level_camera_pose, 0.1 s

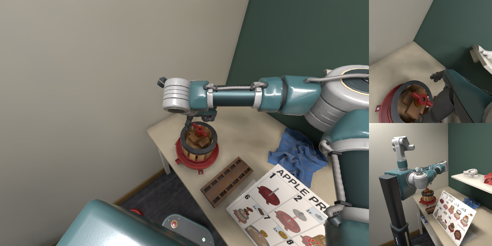R 55 434 339, 0 100 1, 78 0 62, 96, tips 16 -12 123, 24 106 124, 7 106 125, -10 40 66, -21 39 60. Base. Camera 691, 0 80 60, 100 0 0
R514609335500600501578500562096t500500500i500500500m500500500r500500500l500500500 B500500500

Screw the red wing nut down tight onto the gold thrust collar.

R509602323500600500578500562096i500499500
